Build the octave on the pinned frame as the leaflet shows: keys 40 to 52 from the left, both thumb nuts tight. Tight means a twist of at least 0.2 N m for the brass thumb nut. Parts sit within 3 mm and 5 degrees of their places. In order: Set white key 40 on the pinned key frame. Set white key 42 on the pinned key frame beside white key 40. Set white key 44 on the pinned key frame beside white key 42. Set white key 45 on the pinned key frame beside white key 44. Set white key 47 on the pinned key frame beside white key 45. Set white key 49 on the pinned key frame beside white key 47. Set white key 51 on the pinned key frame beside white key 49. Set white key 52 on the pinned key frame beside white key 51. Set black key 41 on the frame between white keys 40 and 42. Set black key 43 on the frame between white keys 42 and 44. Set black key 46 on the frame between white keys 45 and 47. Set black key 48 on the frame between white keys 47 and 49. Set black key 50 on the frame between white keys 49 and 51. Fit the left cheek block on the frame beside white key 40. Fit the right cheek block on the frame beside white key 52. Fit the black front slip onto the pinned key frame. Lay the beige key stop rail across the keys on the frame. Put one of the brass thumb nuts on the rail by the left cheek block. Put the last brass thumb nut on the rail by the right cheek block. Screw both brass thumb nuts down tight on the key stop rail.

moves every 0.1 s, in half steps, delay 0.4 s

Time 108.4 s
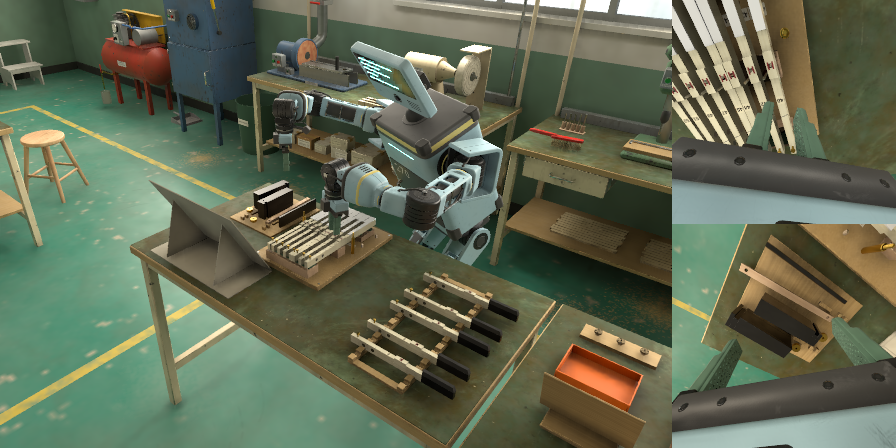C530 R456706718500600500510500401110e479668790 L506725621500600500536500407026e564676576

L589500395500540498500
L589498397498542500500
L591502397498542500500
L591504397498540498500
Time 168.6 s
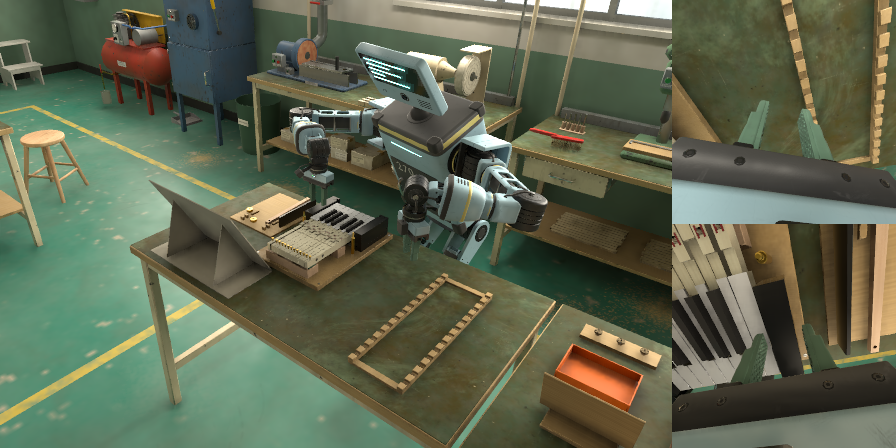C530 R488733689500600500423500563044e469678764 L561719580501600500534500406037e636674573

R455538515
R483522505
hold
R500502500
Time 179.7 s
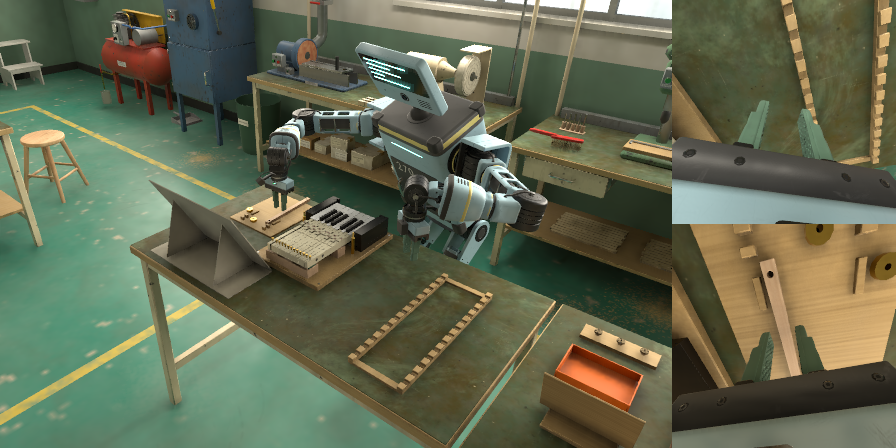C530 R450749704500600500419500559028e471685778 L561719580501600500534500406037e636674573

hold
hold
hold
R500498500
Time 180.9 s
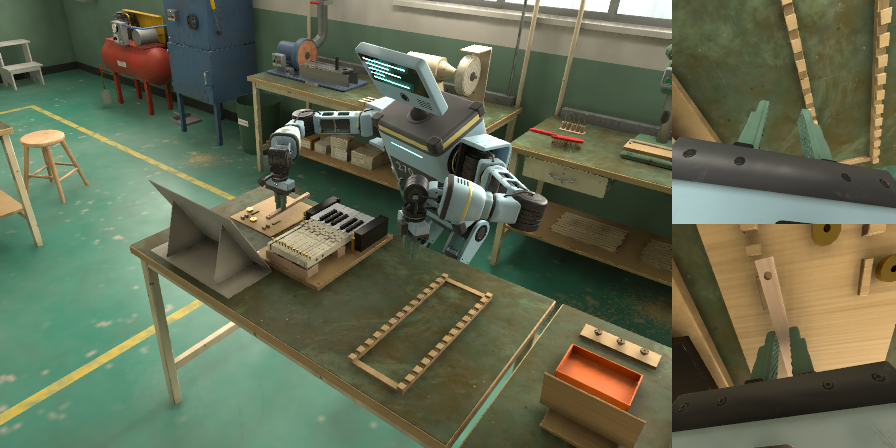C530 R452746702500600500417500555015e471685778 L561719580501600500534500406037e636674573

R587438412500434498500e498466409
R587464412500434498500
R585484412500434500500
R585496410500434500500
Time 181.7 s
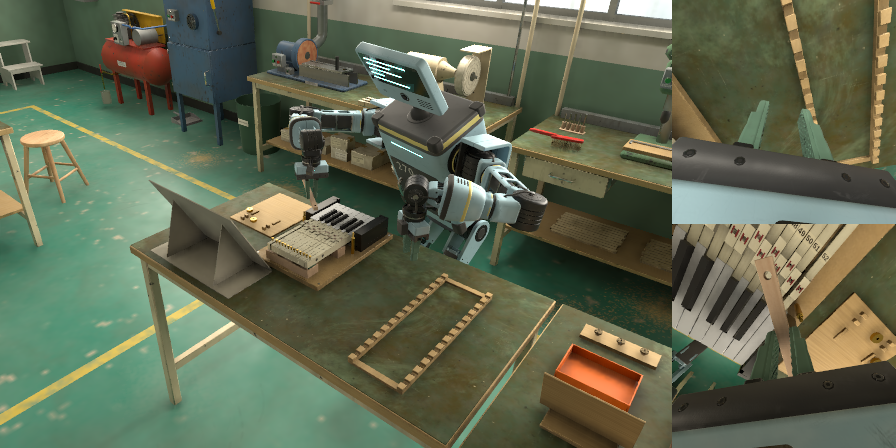C530 R483718671500600500403500478015e470671747 L561719580501600500534500406037e636674573

R541540458498468498500
R522530477500484500500
R507516491500494500500
hold
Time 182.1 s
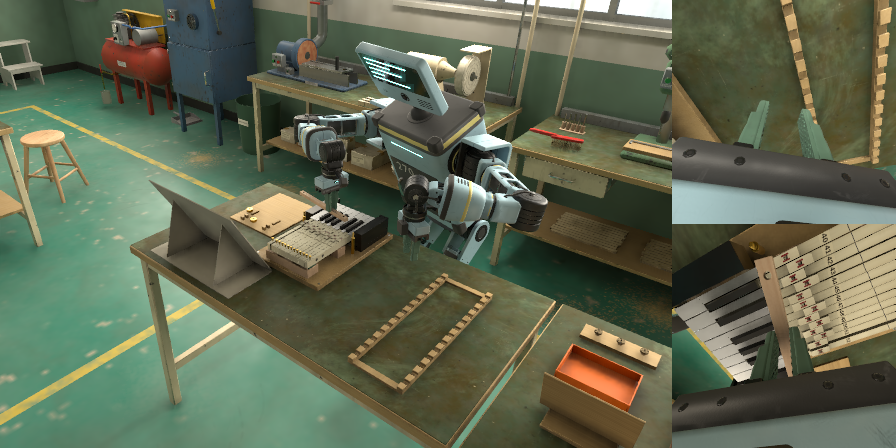C530 R502722651500600500426500432015e476673725 L561719580501600500534500406037e636674573

hold
hold
R502502502500498502500
R502506502500496502500
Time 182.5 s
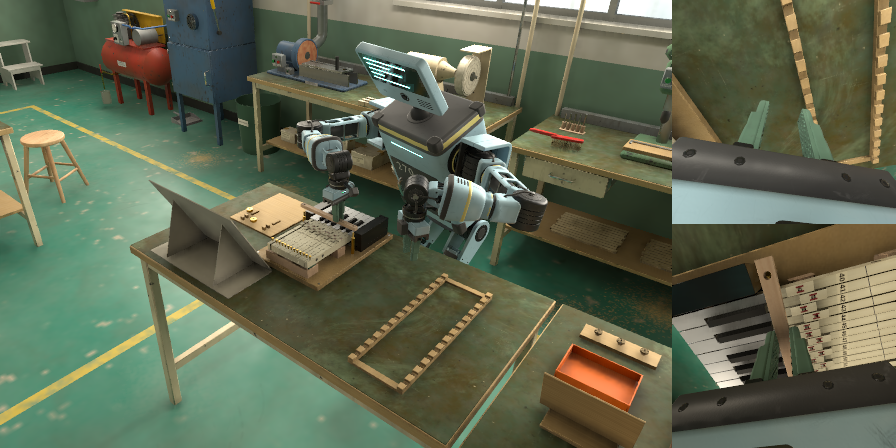C530 R507727647501600501435501424015e479676718 L561719580501600500534500406037e636674573

R500512500500496500500
R498516500
R500518500
R500516500
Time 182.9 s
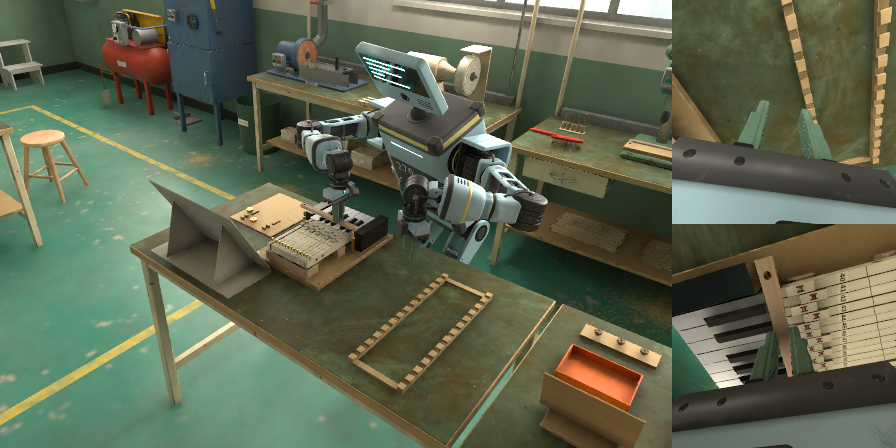C530 R507727647500600500436500423015e479676719 L561719580501600500534500406037e636674573

R500510500
R500504500
hold
hold
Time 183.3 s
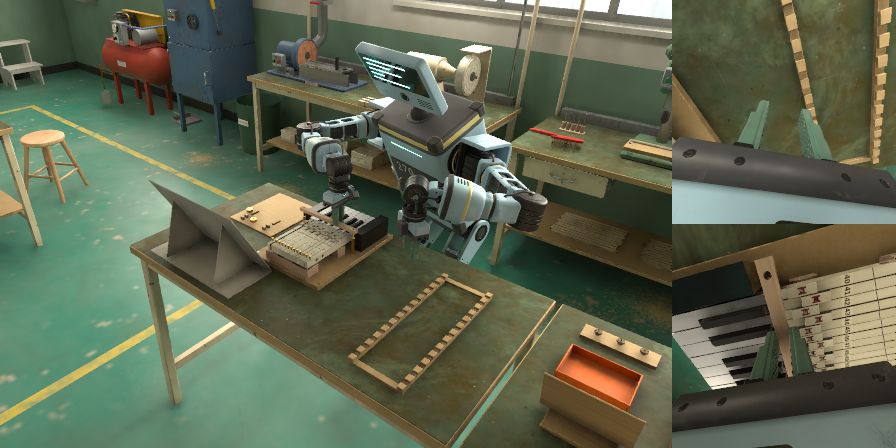C530 R507731647500600500437500423015e479678719 L561719580501600500534500406037e636674573

R500508500
R500516500
R500522500
R500520500
R500512500
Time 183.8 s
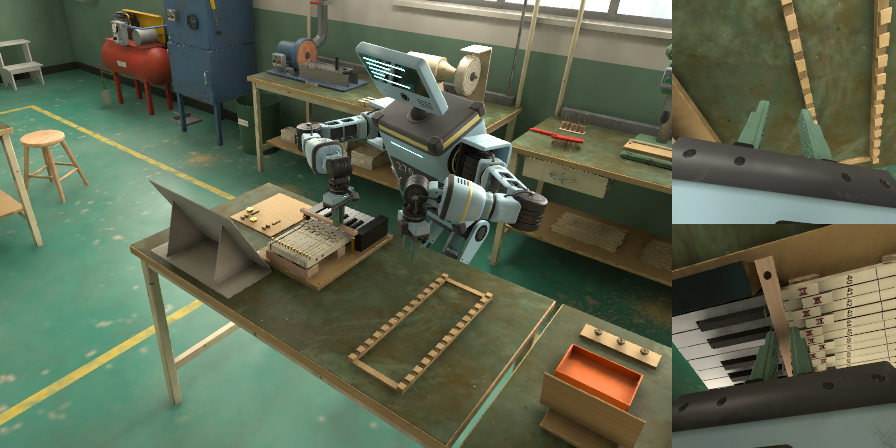C530 R507732647500600500437500423015e479679719 L561719580501600500534500406037e636674573

hold
hold
R500502500500500500510
R500502500500500500503
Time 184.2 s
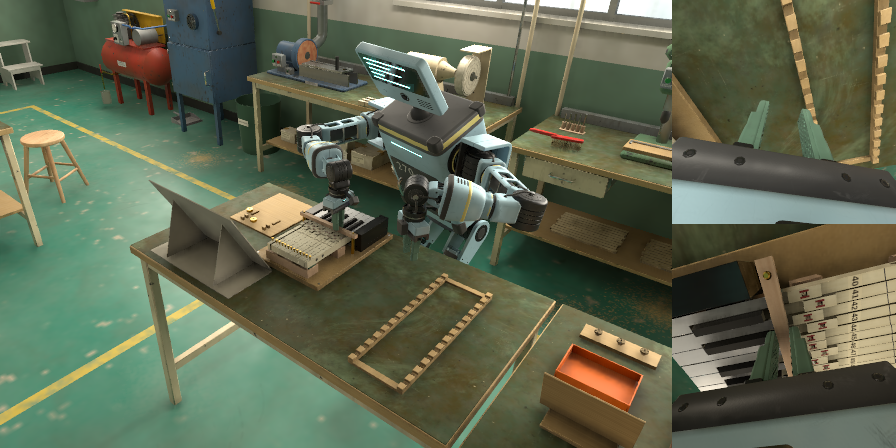C530 R507735647500600500437500423015e479681719 L561719580501600500534500406037e636674573

R498488502e497486504
R491462505500502500500
R473448516500510500500
R444456532500520500500
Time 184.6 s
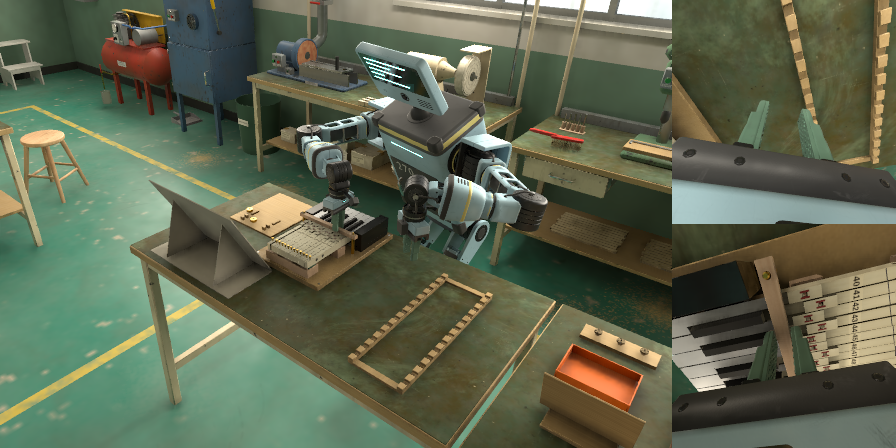C530 R507736647500600500437500423018e479681719 L561719580501600500534500406037e636674573

R418474548500528500500
R398488557500532500500
R389496563500536500500
R386500565500538500500
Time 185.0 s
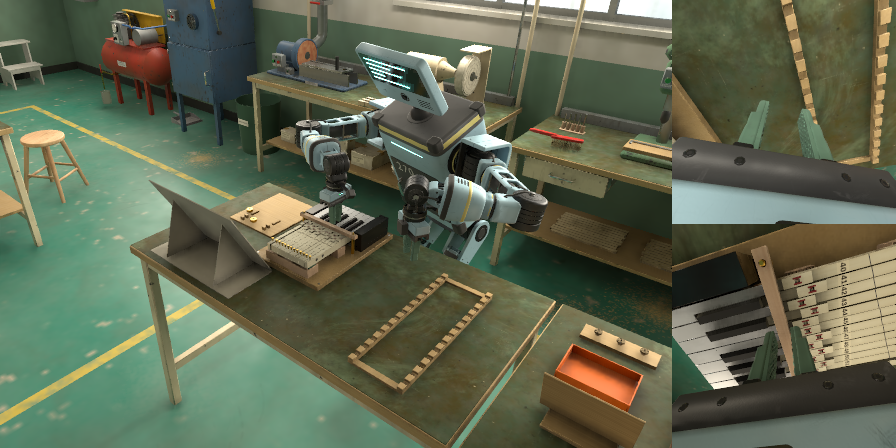C530 R503729649500600500433500426018e478677721 L561719580501600500534500406037e636674573

R386502565500538500529
R386502565500538500500
R386506565500538500500
R387516563502538500500
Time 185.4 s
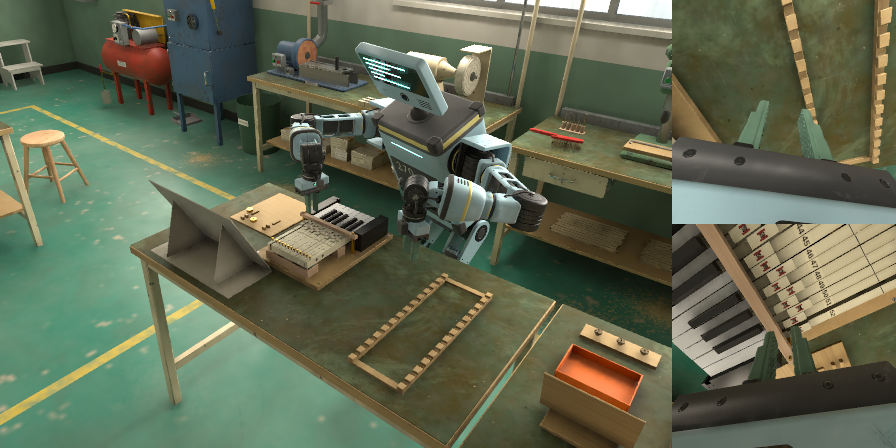C530 R481726662500600500416500445018e472675736 L561719580501600500534500406037e636674573

R387532563502538502500e498506538
R389550563500538502500
R395560560500534500500
R406564554500530500500
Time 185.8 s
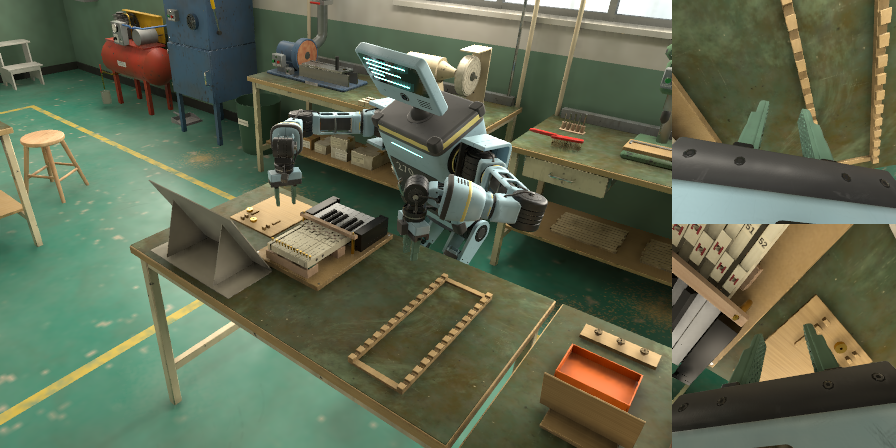C530 R456727676501600500404501471047e469677750 L561719580501600500534500406037e636674573

R431554538500522502500
R462538520500514502500
R487520506
R496506501
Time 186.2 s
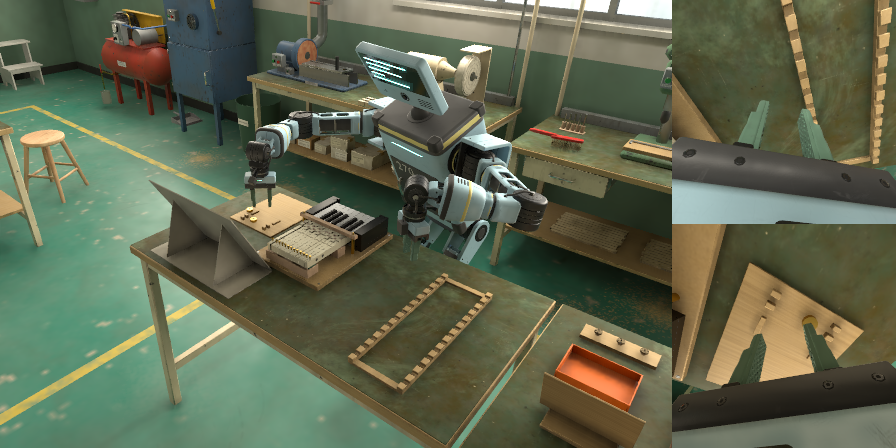C530 R433738689501600500400501497047e469680757 L561719580501600500534500406037e636674573

hold
hold
hold
R500506498500500500492
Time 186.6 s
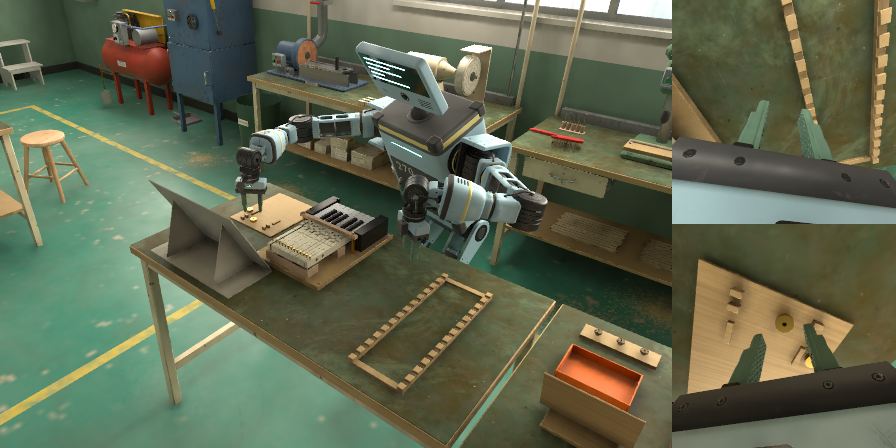C530 R425745693500600500400500506047e469684757 L561719580501600500534500406037e636674573

R500512498
R500518498
R500522500
R500528500
R500532500
R500530500
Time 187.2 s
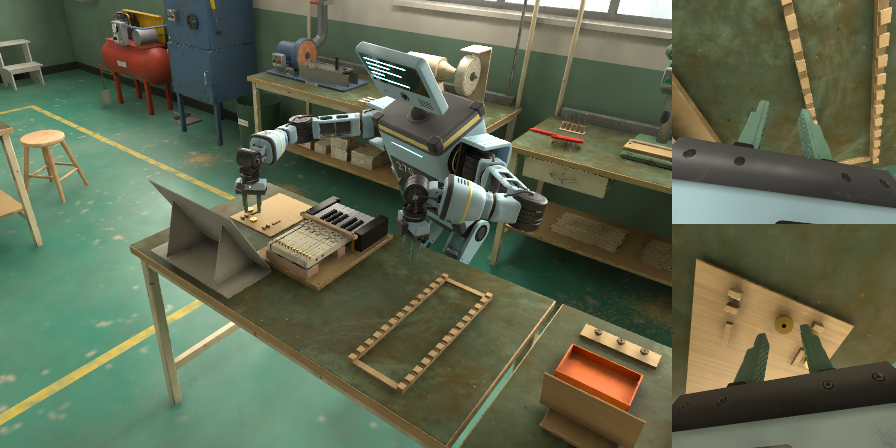C530 R425746693500600500400500506039e469684756 L561719580501600500534500406037e636674573

R500524500
R500512500
R500504500500500500461
hold
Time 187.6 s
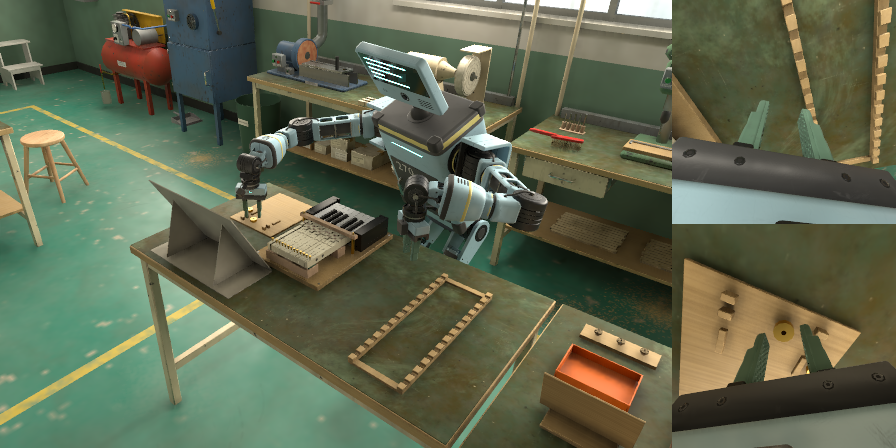C530 R425752693500600500400500506039e469687756 L561719580501600500534500406037e636674573

hold
hold
R500496500
R502484498500498500500
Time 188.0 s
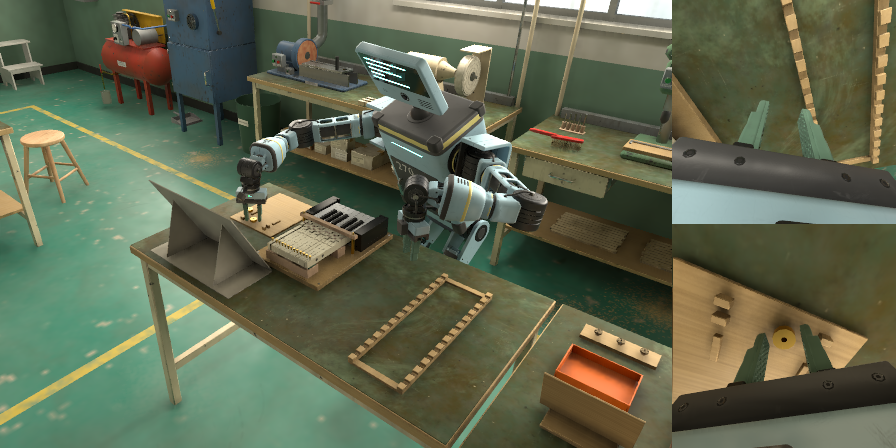C530 R425755693500600500400500506038e469689755 L561719580501600500534500406037e636674573

R509466495500492500500
R529436482500470500500
R552410468500446500500
R576396453500422500500
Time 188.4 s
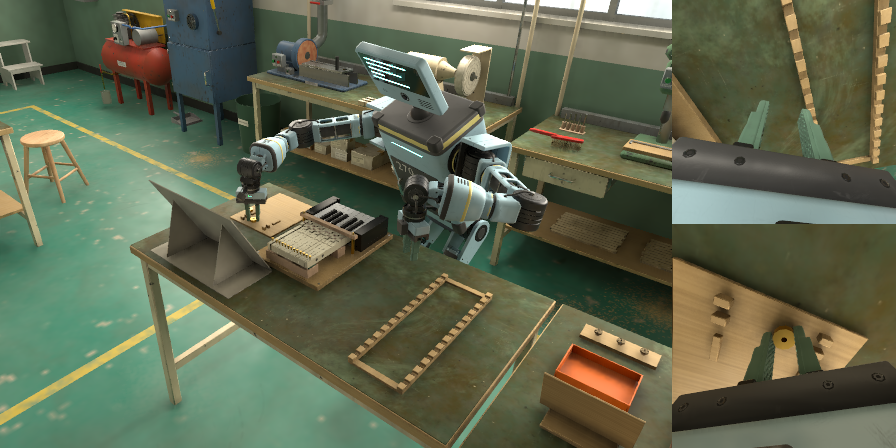C530 R425755693500600500400500506024e469689755 L561719580501600500534500406037e636674573

R594398444500404500500
R603416439502396500500e500456474
R603440437502394500500
R603470439502392498500
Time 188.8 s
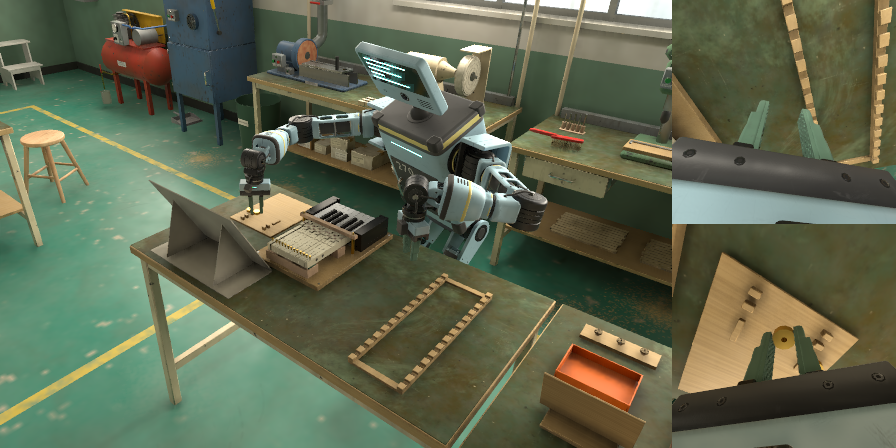C530 R429745690500600500400500491024e469683757 L561719580501600500534500406037e636674573

R601488437500392498500
R601500437500394498500
R603500437500394500500
R603500439500394500500
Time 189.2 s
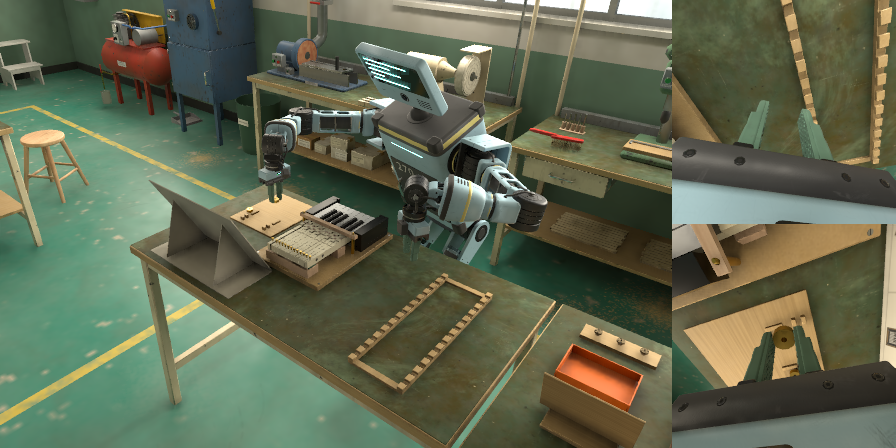C530 R452725677499600500438500422024e469674752 L561719580501600500534500406037e636675572

R601500439500394498500e521494428
R601500437500394498500
R601500437500394500500
R601502439500394500500
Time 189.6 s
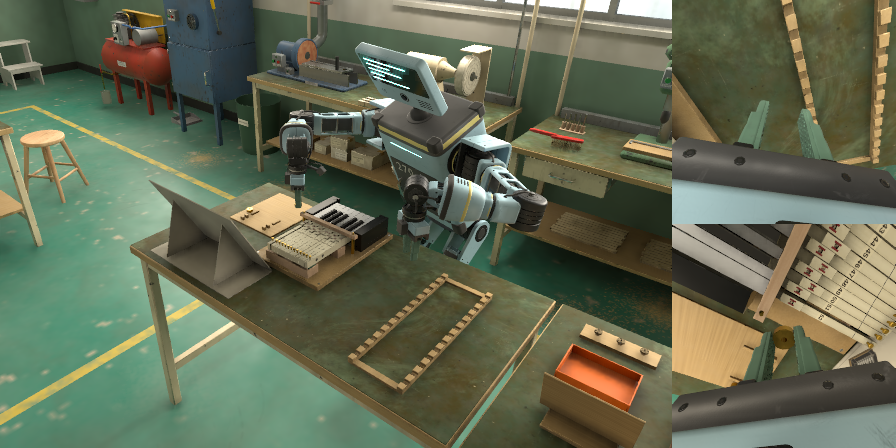C530 R474723664499600500513500401024e471674740 L561719580501600500534500406037e636674572

R599500439500396500500
R594506444500404498500
R580514452500416498500
R554526468498442500500
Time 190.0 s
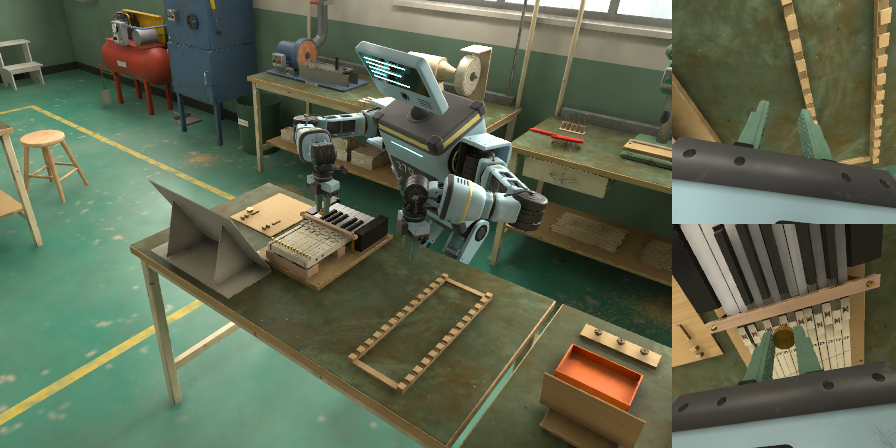C530 R496723650500600501580501440024e476674725 L561719580501600500534500406037e636674573

R529534482498468500500
R511524494
R502508500500496500500
hold
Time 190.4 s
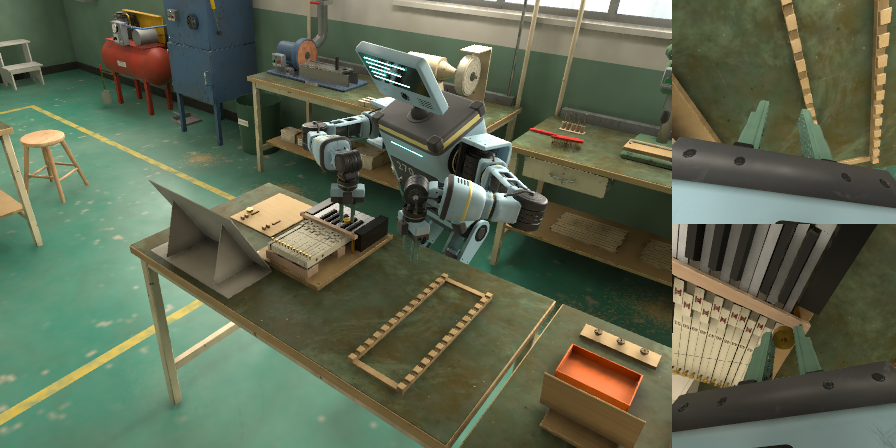C530 R516724638500600501600500506024e485675709 L561719580501600500534500406037e636674573

R498500500
hold
hold
R500504500500498500500
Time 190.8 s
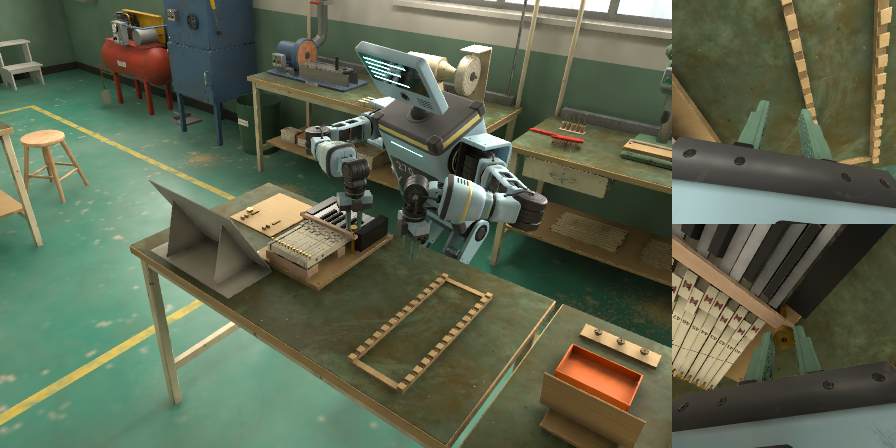C530 R520729636500600500598500521024e487677706 L561719580501600500534500406037e636674573

R500506502500496500500
R500510502
R500510500
R500510500
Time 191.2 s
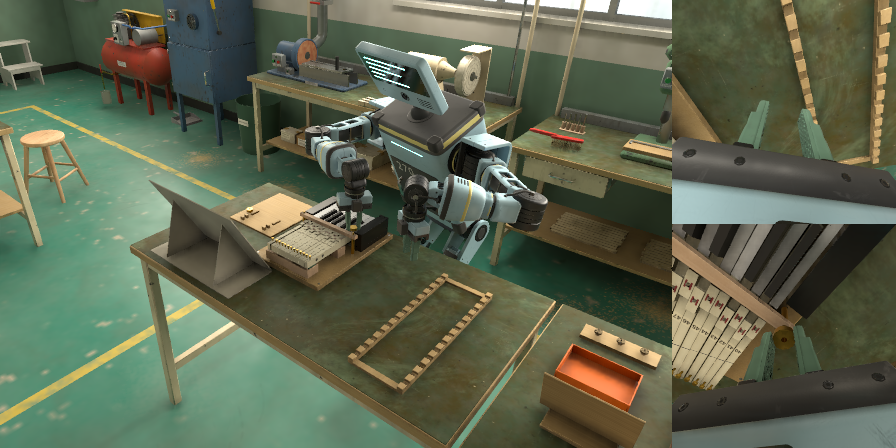C530 R520729636500600500598500521024e487677706 L561719580501600500534500406037e636674573

R500510500500508500500
R500506500500548500500
R498502500500592500500
R498502500500614500500
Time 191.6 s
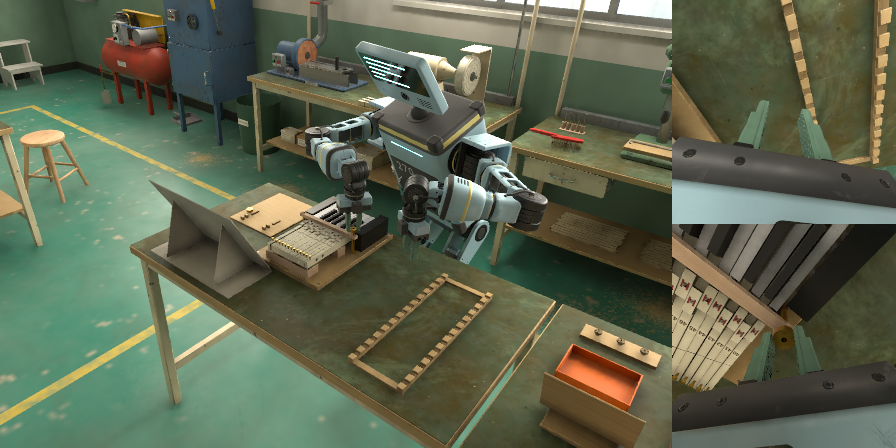C530 R520731636500600500597500523024e487678706 L561719580501600500534500406037e636674573

R498502500500618500500
R498502500500618500500
R498502500500620500500
R498502500500620500500
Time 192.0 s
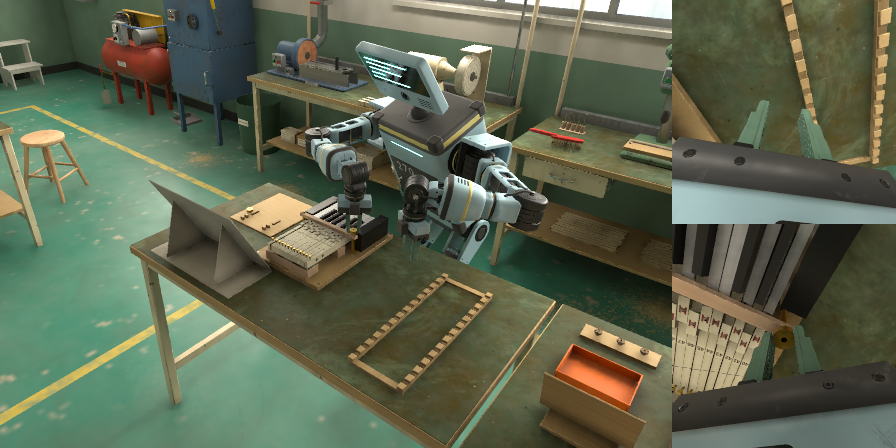C530 R520732636500600500599500489024e487679706 L561719580501600500534500406037e636674573

R498502500500610500500
R498502500500570500500
hold
hold
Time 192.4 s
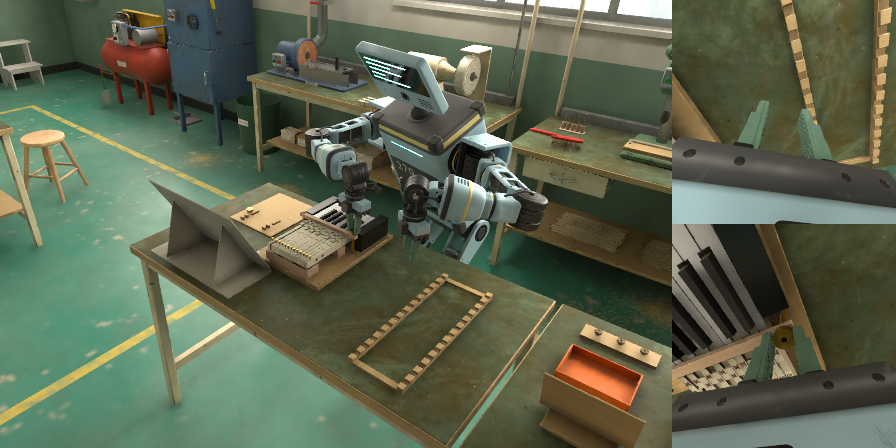C530 R520732636500600500556500417024e487680706 L561719580501600500534500406037e636674573

hold
R496502499500500500510
R496502499500500500509
hold
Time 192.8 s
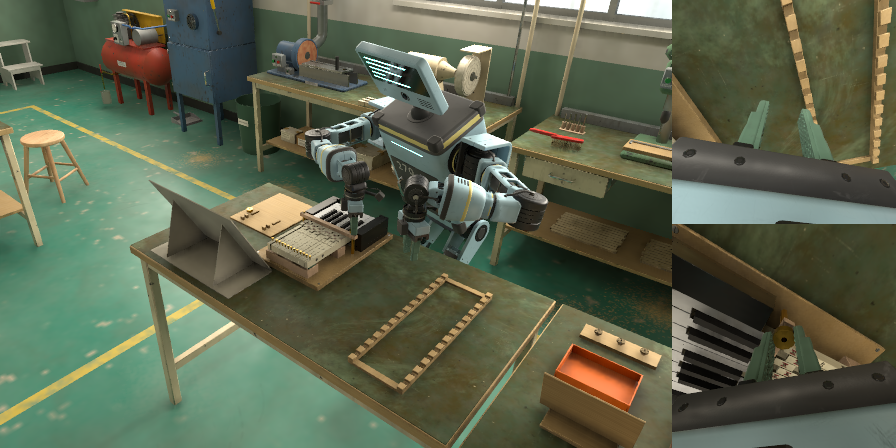C530 R520732636500600500506500400024e487680706 L561719580501600500534500406037e636674573

hold
R502486502
R500460502e498470500
R486452510500504500500
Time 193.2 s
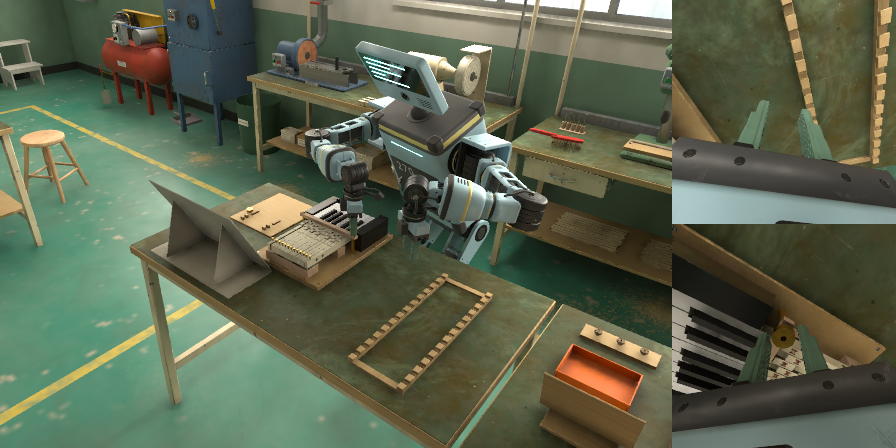C530 R519732636500600500506500400033e487680707 L561719580501600500534500406037e636674573

R465464527500510500500
R440480545500514500500
R417494564500520500500
R403500576500524500500
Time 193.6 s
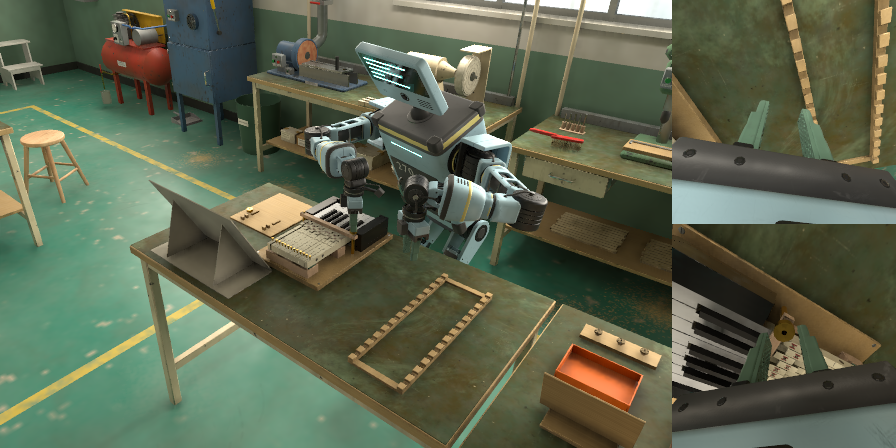C530 R519727636500600500506500400033e487678707 L561719580501600500534500406037e636674573

R398500579502524500500
R396500579502526500514
R396500579500526500500
R396500579500526500500
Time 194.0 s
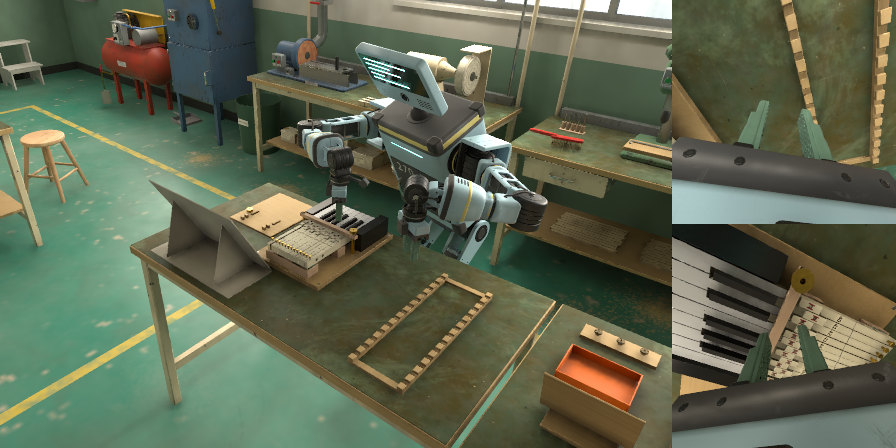C530 R507724645500600500496500400033e480675717 L561719580501600500534500406037e636674573

R396500579502524500500
R396500579502524500500
R396500579500526500500
R396500579500526500500e499496573
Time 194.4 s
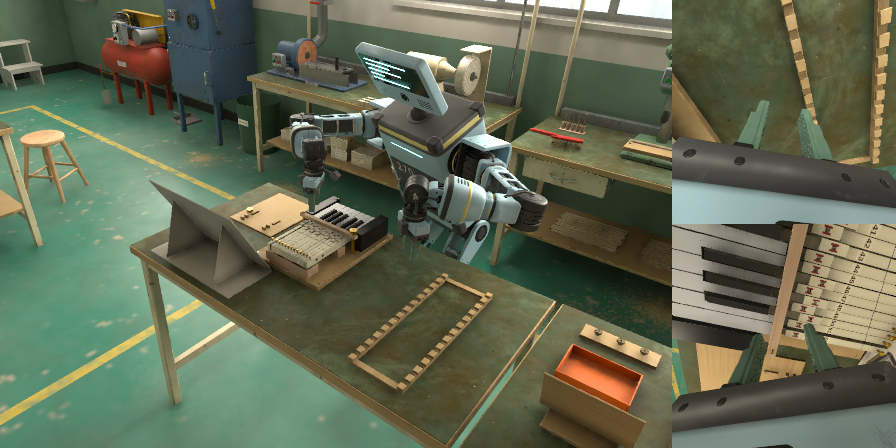C530 R482724664500600500475500403047e471676738 L561719580501600500534500406037e636674573

R396502579500526500500e502494565
R397512577500526502500
R396528579502524502500
R396544579502524500500
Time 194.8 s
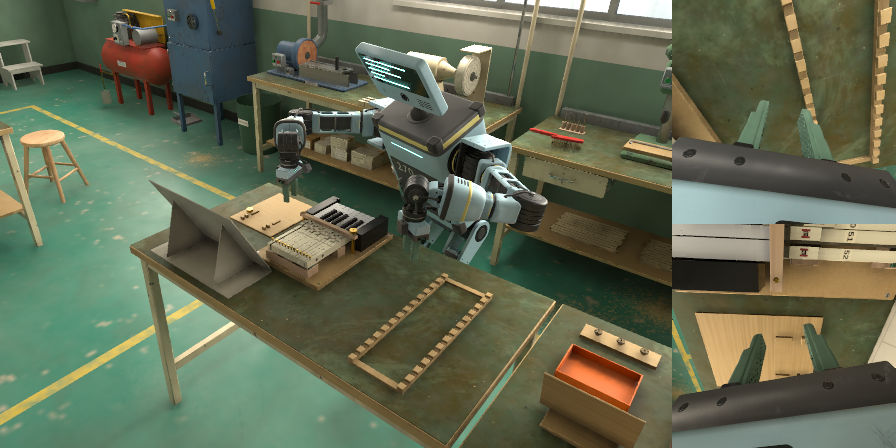C530 R463724679500600500459500409047e469677756 L561719580501600500534500406037e636674573

R399558577500524500500
R410566569500522500500
R431566554500518502500
R456554534500512502500
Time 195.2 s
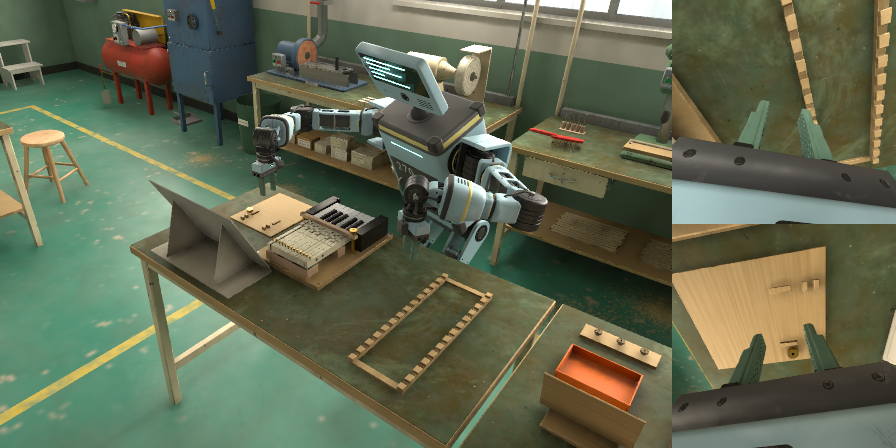C530 R438728698500600500441500419047e469677768 L561719580501600500534500406037e636674573

R479538515
R494520501
hold
hold
